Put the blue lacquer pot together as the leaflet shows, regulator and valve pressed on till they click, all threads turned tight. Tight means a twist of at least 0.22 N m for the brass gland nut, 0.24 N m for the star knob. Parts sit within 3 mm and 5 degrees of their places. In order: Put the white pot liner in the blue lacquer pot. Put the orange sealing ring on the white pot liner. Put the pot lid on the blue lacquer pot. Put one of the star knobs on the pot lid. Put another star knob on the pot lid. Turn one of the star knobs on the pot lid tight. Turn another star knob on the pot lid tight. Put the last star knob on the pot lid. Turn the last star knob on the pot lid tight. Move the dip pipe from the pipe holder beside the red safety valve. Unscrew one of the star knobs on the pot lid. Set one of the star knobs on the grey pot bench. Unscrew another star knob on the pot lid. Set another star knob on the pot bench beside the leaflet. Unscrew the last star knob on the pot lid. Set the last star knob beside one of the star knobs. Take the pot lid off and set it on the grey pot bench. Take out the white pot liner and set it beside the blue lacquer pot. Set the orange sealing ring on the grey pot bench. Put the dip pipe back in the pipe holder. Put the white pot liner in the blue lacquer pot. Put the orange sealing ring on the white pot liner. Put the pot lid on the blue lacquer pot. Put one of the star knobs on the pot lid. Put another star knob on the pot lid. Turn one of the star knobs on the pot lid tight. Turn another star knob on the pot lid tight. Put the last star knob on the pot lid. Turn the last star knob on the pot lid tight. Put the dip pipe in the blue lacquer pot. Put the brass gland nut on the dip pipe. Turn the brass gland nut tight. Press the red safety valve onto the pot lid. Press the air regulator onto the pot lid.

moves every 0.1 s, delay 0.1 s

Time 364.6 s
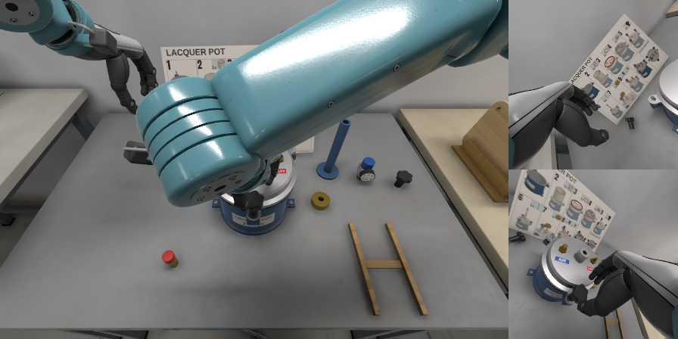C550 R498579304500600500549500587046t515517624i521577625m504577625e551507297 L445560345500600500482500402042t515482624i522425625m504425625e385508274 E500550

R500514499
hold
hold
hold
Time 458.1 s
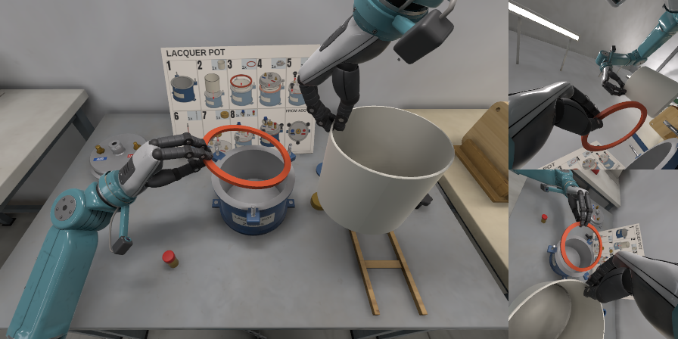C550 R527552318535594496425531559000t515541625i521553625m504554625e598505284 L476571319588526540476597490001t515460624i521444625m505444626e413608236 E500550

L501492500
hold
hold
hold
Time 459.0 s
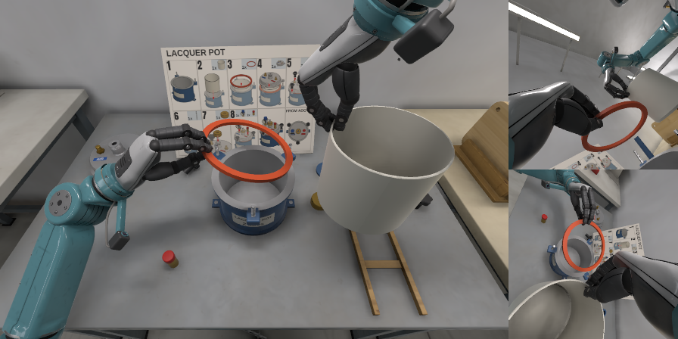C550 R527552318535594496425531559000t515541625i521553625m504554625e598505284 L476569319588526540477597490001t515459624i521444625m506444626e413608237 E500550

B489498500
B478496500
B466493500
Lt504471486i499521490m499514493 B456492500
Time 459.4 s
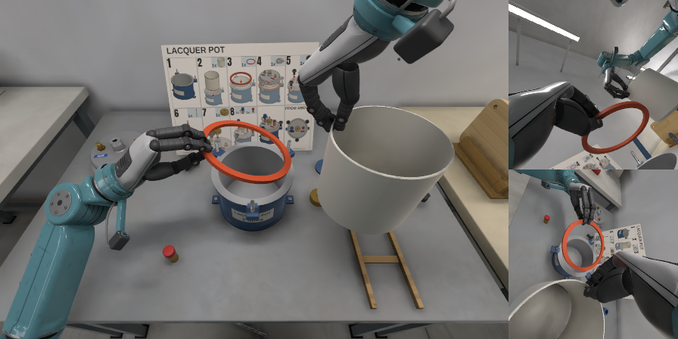C550 R527552317535594495425531559000t515541625i521553625m504554625e598505281 L476569319588526540477597490001t515459623i521444625m506444626e413607234 E500550

B448490500
B442489500
B438488500
L500499499 B437488500
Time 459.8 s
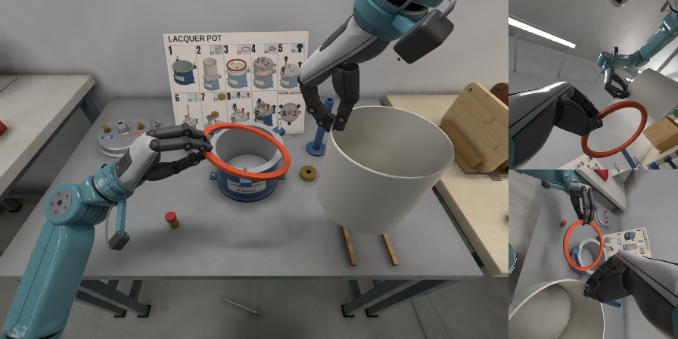C550 R527552318535594496425531559000t515541625i521553625m504554625e598505280 L476569319588526540477597490000t515459624i519443625m504444626e414608233 E500550

B438488500
B440489500
B445490500
Li500523489m501513493 B453491500
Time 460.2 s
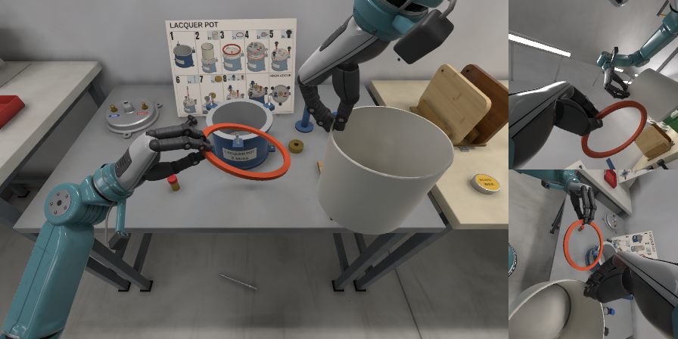C550 R527552318535594496425531559000t515541625i521553625m504554625e598505281 L476569319588526540477597490000t515459624i519443625m504444626e413608234 E500550

B462493500
B472495500
Rt506529486m500493496 Lt503471486i498522490 B484497500
hold
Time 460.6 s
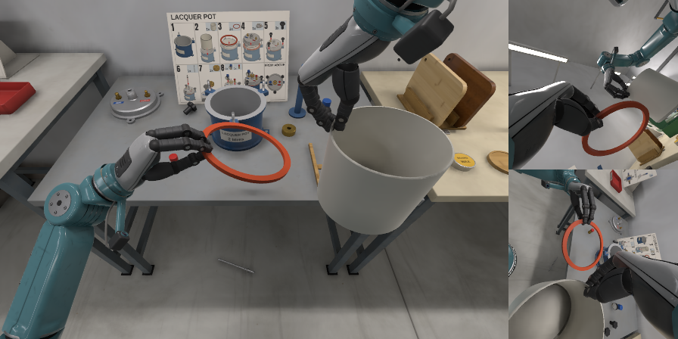C550 R527552318535594496425531559000t515541625i521553625m504554625e598505284 L476569320588526540477597490001t516460624i521444625m506444626e413608237 E500550

hold
Li496519490m499515492
hold
hold
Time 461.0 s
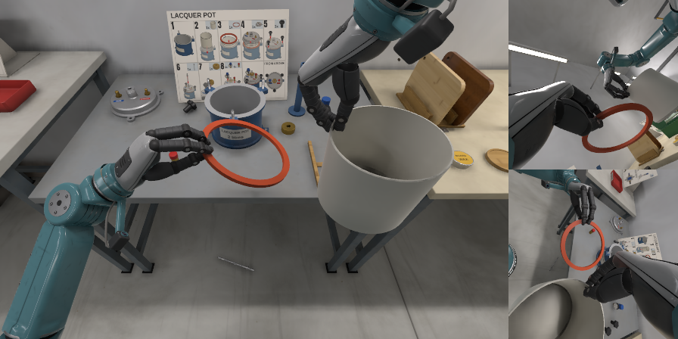C550 R527552318535594496425531559000t516541625i521553625m504554624e598505284 L476569319588526540477597490001t515460624i525446625m504444626e413607237 E500550

Lt505469485i494516492m501514492
hold
hold
R502504498500498500500 L497500497499500502500t508468485
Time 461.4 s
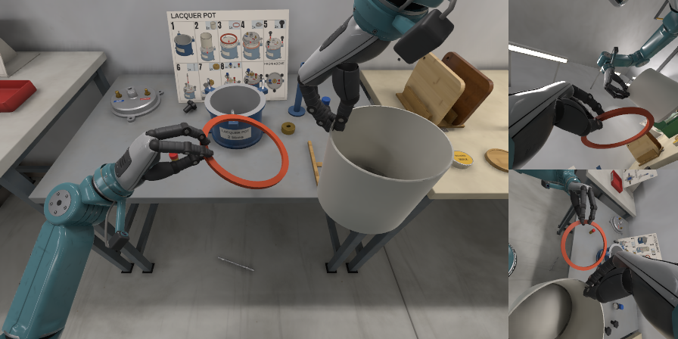C550 R527552318535594496425531559000t516541625i521553625m504554624e598505284 L476569319588526540477597490000t513461624i529448624m502443626e413608237 E500550

R504510496500496500500 L493501495498500504500
R507516494500494501500 L488502491498500505500
R509520492500492501500 L484503488497500507500
R511526490500490501500 L480504485496500509500t509468484i491516492
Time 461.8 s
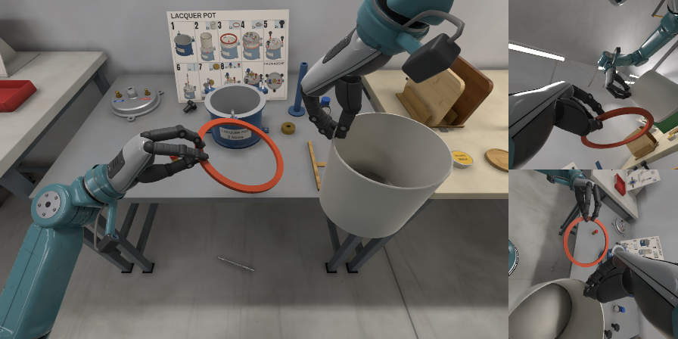C550 R530557316534594498421530554000t516541625i521553625m504554624e602509283 L472570317586532540471595487001t514461624i528448624m502443626e406605234 E500550

R512531489499488501500 L476505483495500511500
R514534488499487501500 L475505482494501512500
R515535487500487501500e520521489 L475505482494501512500i494519490m503515492
R514535487500487502500e519520487 L475506482494501512500
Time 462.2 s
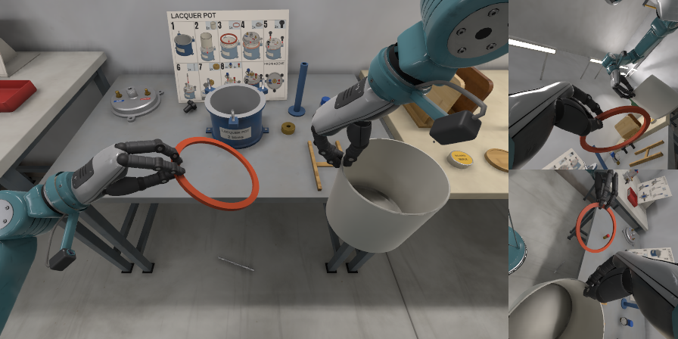C550 R535571311532595504412528539000t516541625i521553625m504554624e611518279 L462572309580549536456587480001t514460624i525446625m502444626e392597227 E500550

R512536487500487502500e517522488 L476508482495500512500
R510537488500487501500e514521490 L479513484495500512500
R509538488500486501500e511520491 L481518486494500512500
R508538487500486501500e510519491 L483524488494499513500m498511493
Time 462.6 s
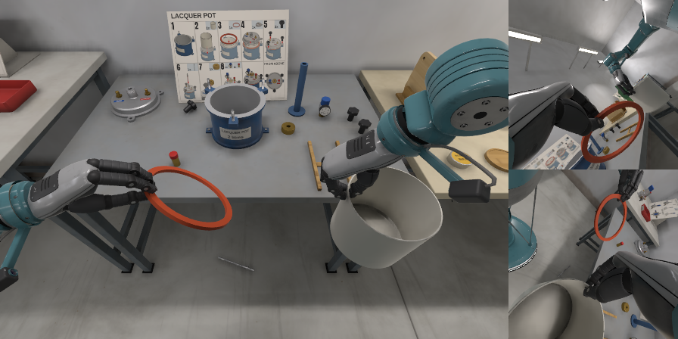C550 R540586306528595510406526521000t516541625i521553625m504554624e617527274 L452578302569565532441576473000t517461624i519445625m507446625e384589219 E500550

R507540487499487500500e506520495 L486529491494498512500
R505540487500487500500e503519497 L491535494494498512500
R503541488500487500500t504530486m500495498e503519498 L494541497494498512500
R501541488500486500500e500518501 L496543499494497511500t503470485m500509495
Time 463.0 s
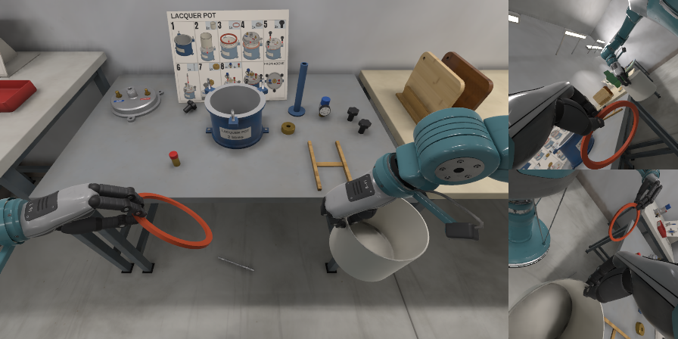C550 R542603301525596515403525502000t516541625i521553625m504554624e619536272 L446591298556579527429562466000t518460624i518444625m505447624e381584214 E500550

R500542488500486500500e497519503 L498543499495497510500
R498543487500487500500e496518505 L499544500495496509500
R497543488500488500500e493518507 L499544500495495509500
R496542488500487500500e492519508 L499544501495494508500
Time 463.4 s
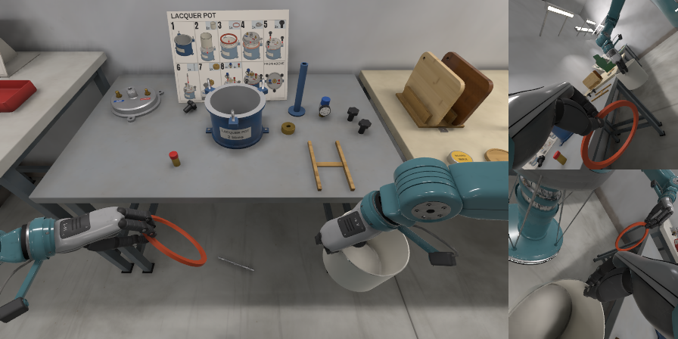C550 R541624295521596520405524481000t515542625i521554625m504554625e617544275 L445613298541588522423547456000t518460624i518444625m505447624e381585213 E500550

R496542488500487500500e490520509 L500544501495493507500
R496543488500487500500e488521509 L501544501495492506500t502470485i501522489
R496542489500487500500e487521509 L501544500495491506500
R496541488500488500500e485521508 L501544500496490506500
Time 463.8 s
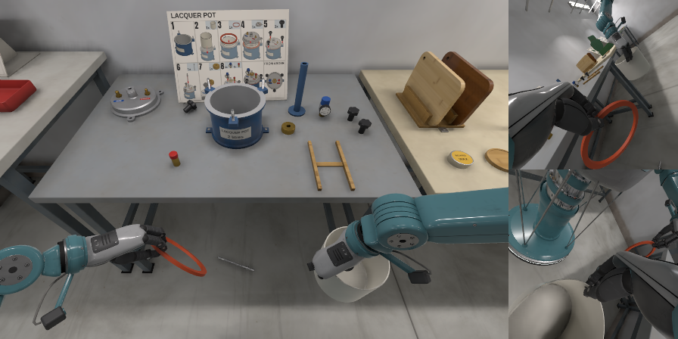C550 R540640291517596523409524465000t515542625i521554625m503554625e612553278 L445630299532593520424537446000t518460624i521444625m505447624e386589212 E500550

R497540489500488500500e485520508 L501544501496489505500
R497535490500489500500e486518507 L501542501496488504500
R498529492500491500500e487515506 L501540501496488503500
R498521494500494499500 L501534500496489502500
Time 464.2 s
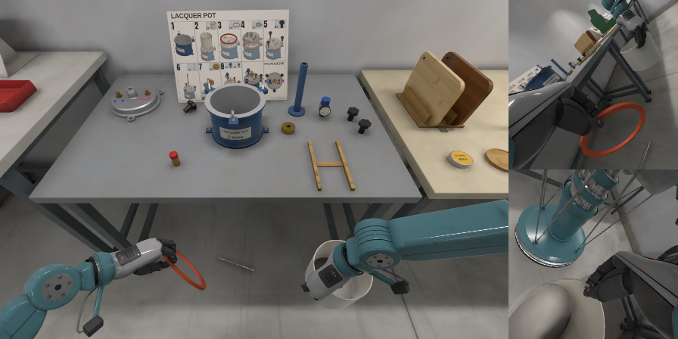C550 R538656287512596525416524450000t515542625i521554625m503554625e606560281 L445648299522596518432529432001t517461624i523445625m505445625e395596209 E500550

R498515495500496499500 L501528500497491502500
R499507497501497500500 L501522500498493502500
L501516501499496502500
R500500500 L500508500500498501500
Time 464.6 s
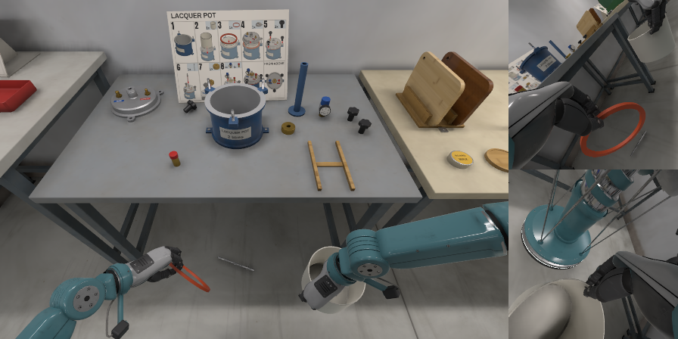C550 R537661285511596526420524446000t515542625i521554625m503554625e604563282 L445660299518597516440524423001t517461624i523445625m505445625e402600208 E500550

L500502500t502470485i497520490
hold
hold
R500499500
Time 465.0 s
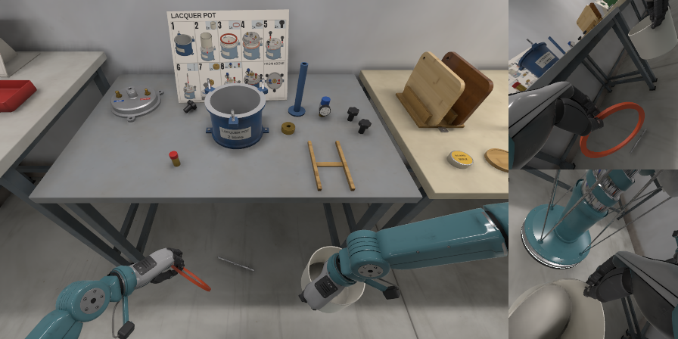C550 R537662285511596526419524446000t515542625i521554625m503554625e604563282 L445661299517597517441524423000t516460624i520444625m505445625e403601208 E500550

hold
L499499501
hold
hold
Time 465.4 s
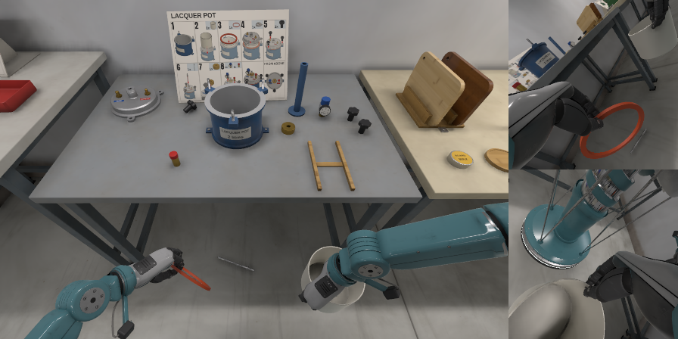C550 R537662285511596526419524446000t515542625i521554625m503554625e604563282 L445661299517597517441524423000t516460624i520444625m505445625e402601208 E500550

Lt502470485i499521489
hold
hold
R500503500 L500503500
